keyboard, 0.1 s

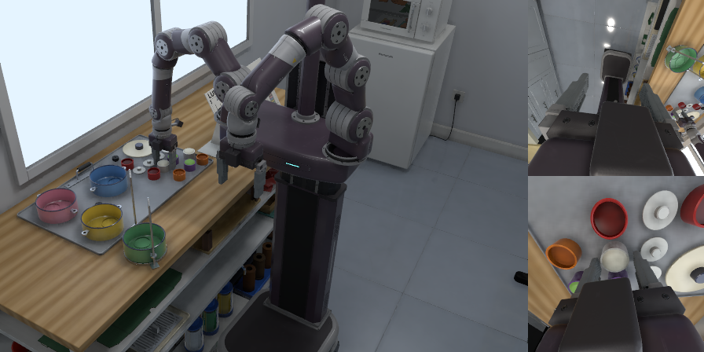R -327 1142 1744, 0 100 0, -91 0 42, 60. L -26 787 1115, 0 100 0, -86 0 51, 94. Base. Camera 1174, 2 56 83, 100 -4 0

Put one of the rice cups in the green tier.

R> f1 x21
